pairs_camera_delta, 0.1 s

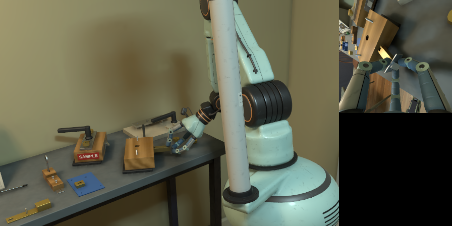R 13 128 1423, -69 69 21, 72 63 28, 19, tips 0 -19 147, 13 8 146, -15 9 147. Base. Camera 654, -6 -94 -35

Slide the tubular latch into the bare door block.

position x=+0 y=+0 z=+0 rotation rx=+0.1 ry=-0.1 rz=+0.2 grip=-15 thumb thumb_x=+0 thumb_y=+12 thumb_z=-5 index index_x=-15 index_y=-9 index_z=-9 middle middle_x=+16 middle_y=-11 middle_z=-9 | base forward=+0 left=+0 turn_left=+0.0
